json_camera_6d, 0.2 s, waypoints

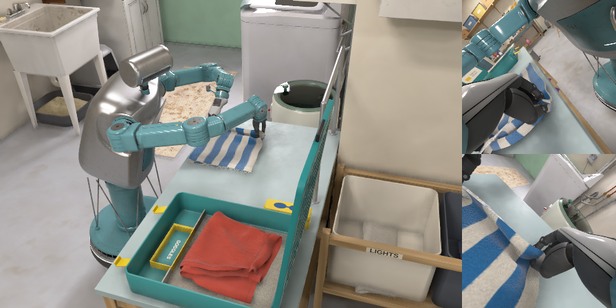R 125 -82 1985, 1 85 52, 32 -50 81, 1, tips 20 42 121, 29 57 124, 5 58 124. L -74 -121 2051, 1 87 49, 32 -47 83, 0, tips 19 -43 121, 24 -58 124, 5 -58 123. Base. Camera 1893, -4 -82 -57
{"right": {"position": [0.125, -0.082, 1.985], "rotation": [-0.947, -0.156, 0.280, 0.320, -0.497, 0.807], "gripper": 0.001, "thumb": [0.020, 0.042, 0.121], "index": [0.029, 0.057, 0.124], "middle": [0.005, 0.058, 0.124]}, "left": {"position": [-0.074, -0.121, 2.051], "rotation": [-0.948, -0.151, 0.281, 0.319, -0.465, 0.826], "gripper": 0.000, "thumb": [0.019, -0.043, 0.121], "index": [0.024, -0.058, 0.124], "middle": [0.005, -0.058, 0.123]}, "base": [0.000, 0.000, 0.000]}

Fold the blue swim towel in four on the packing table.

{"right": {"position": [0.125, -0.077, 1.985], "rotation": [-0.947, -0.153, 0.281, 0.320, -0.498, 0.806], "gripper": 0.000, "thumb": [0.020, 0.068, 0.108], "index": [0.020, 0.039, 0.116], "middle": [0.005, 0.048, 0.119]}, "left": {"position": [-0.075, -0.118, 2.051], "rotation": [-0.948, -0.156, 0.279, 0.320, -0.466, 0.825], "gripper": 0.000, "thumb": [0.020, -0.068, 0.108], "index": [0.020, -0.038, 0.115], "middle": [0.005, -0.048, 0.120]}, "base": [0.000, 0.000, 0.000]}
